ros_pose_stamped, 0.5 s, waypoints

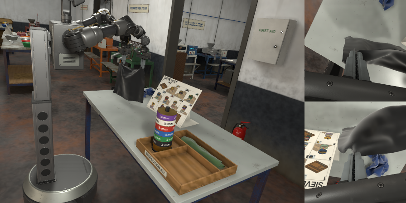R 625 5 319, 0 0 -100, -48 87 0, 2. L 525 185 318, -1 0 -100, 48 -88 0, 3. Base. Camera -119 -1567 654, 46 82 -34, 89 -45 12
right_pose: {position: {x: 0.6246, y: 0.0048, z: 0.3187}, orientation: {x: 0.250, y: -0.968, z: -0.001, w: 0.000}}
right_gripper: {position: 0.0025}
left_pose: {position: {x: 0.5254, y: 0.1845, z: 0.3185}, orientation: {x: -0.969, y: -0.248, z: 0.004, w: 0.001}}
left_gripper: {position: 0.0025}
base: {forward: 0.0000, left: 0.0000, turn_left: 0.000}

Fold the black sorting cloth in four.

right_pose: {position: {x: 0.6306, y: 0.0072, z: 0.2723}, orientation: {x: 0.250, y: -0.968, z: -0.001, w: -0.002}}
right_gripper: {position: 0.0000}
left_pose: {position: {x: 0.5306, y: 0.1872, z: 0.2723}, orientation: {x: -0.969, y: -0.248, z: 0.002, w: 0.001}}
left_gripper: {position: 0.0000}
base: {forward: 0.0000, left: 0.0000, turn_left: -0.001}
